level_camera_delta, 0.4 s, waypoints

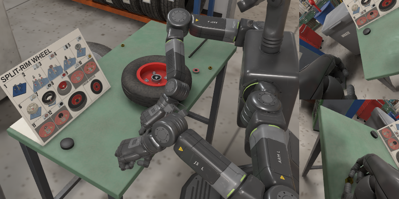R 6 944 853, 0 100 -1, -94 0 -34, 5, tips 18 32 106, 18 60 108, 7 44 66, -10 40 59, -21 41 54. L -48 771 580, 0 100 0, 97 0 -24, 9, tips 18 -30 106, 18 -65 108, 6 -43 74, -10 -40 66, -22 -39 59. Base. Camera 940, 0 66 75, 100 0 0

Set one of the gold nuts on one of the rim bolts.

R500419505500499500495t499503499i500496499m500501498r499502498l500500499 L500500500500500500501t500500500i500501500m500500500r500500500l500500499 B500500500
